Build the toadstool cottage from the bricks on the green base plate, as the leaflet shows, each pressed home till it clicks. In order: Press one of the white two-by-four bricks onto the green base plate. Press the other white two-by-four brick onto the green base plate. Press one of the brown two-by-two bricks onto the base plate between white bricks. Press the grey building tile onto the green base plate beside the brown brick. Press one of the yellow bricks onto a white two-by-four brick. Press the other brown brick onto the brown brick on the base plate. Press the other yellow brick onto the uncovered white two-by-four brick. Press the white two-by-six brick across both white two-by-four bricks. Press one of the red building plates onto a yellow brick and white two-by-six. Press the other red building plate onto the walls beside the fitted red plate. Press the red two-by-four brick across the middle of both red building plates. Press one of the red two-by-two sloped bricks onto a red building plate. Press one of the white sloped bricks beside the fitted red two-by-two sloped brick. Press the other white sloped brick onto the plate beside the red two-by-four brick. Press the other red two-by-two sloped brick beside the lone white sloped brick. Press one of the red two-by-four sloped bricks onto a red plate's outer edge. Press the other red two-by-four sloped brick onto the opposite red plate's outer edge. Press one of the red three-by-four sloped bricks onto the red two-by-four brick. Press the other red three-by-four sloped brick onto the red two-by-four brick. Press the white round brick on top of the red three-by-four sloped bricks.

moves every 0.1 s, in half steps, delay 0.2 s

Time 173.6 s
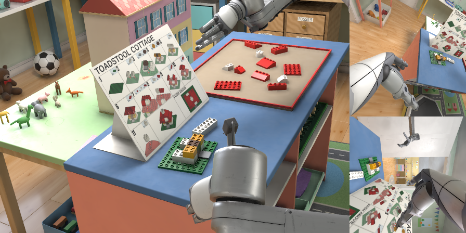C528 R507615578417554491493473404073t509490633i517610635m507547580r489543571e621583659 L512633423549557566584450480104t509510633i525388635m506387635r489387631e591608365

R459562486484522459500e425540483 Le493502504
R474566473489518455500e419532479
R486570465492514452500e420528474
R499568460493514448500e418516471
R510562461493514443500
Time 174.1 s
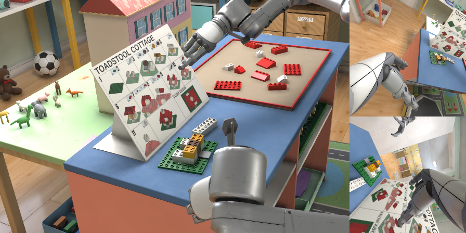C528 R497630572435576495468467411073t509490633i517610635m507547580r489543571e605596657 L512633423549557566584450480104t509510633i525388635m506387635r489387631e591608365

R519556464496514444500
R526544464498510450500e437498471
R529538467500508456500e441498469
R528528471502506463500e445494470
R526522478502504470500e456496475
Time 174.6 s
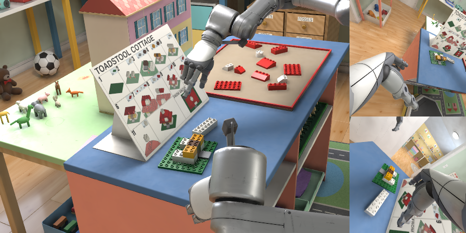C528 R502645562477597497447485417073t509490633i517610635m507547580r489543571e589597651 L512633423549557566584450480104t509510633i525388635m506387635r489387631e591608365

R524516483502502476500e463496479
R517508488502502482500
R511504494501500491500
R506504500501500496500
hold
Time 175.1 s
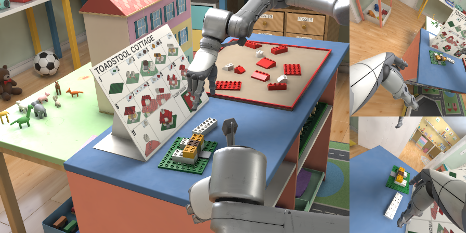C528 R508650557499600500442500418073t509490633i517610635m507547580r489543571e581595646 L512633423549557566584450480104t509510633i525388635m506387635r489387631e591608364

hold
R503508501
R503514501501500502500
R501520502
R501522502
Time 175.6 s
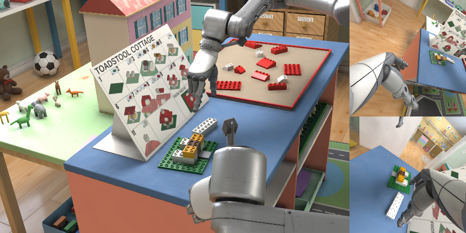C528 R509651557500600500443500418073t509490633i517610635m507547580r489543571e580595646 L512633423549557566584450480104t509510633i525388635m506387635r489387631e591608365

R503524501
R503524503
R501522504
R501520502
R501518502
